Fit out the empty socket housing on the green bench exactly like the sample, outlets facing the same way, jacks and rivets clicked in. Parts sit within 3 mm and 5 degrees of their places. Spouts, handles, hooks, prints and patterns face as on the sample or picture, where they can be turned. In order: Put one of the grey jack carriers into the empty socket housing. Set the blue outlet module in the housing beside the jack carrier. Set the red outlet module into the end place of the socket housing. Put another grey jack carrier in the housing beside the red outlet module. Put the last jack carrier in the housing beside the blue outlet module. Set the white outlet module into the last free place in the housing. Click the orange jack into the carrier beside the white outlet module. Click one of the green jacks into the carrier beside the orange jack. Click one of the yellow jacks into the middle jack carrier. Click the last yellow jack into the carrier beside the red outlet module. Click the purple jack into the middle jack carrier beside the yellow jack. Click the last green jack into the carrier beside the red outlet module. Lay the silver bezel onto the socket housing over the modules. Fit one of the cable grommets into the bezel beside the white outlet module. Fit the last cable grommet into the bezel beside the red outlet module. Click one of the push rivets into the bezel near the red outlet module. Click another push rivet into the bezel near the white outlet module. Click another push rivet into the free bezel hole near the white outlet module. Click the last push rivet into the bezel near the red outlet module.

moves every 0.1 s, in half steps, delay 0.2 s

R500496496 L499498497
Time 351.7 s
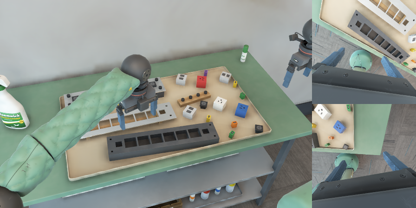C545 R639692479500600500583500555110e749655419 L490694428500600500583500555110e419656325

hold
R501498498
R502498501502500501500
R502498501501500503500
R504496502501502503500
R504498505501502503500e499498502
R503498506502502505500e499500502
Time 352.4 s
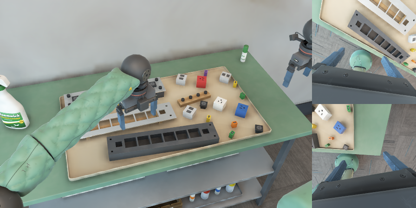C545 R639692480499600500583501555110e749657419 L489694428500600500583500555110e419656325

R503498506502500505500
R505498507502502505500
R506500510503502506500e501512503
R506500514503502508500e500514504
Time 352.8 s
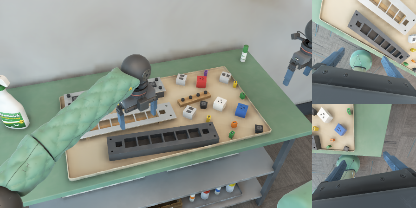C545 R640692482496600501584503554110e750659418 L490694428500600500583500555110e419656325

R506500514503502508500e502518505
R506502514503502508500e502520505
R508504515502502510500e502522505
R507506517500500509500e503526508
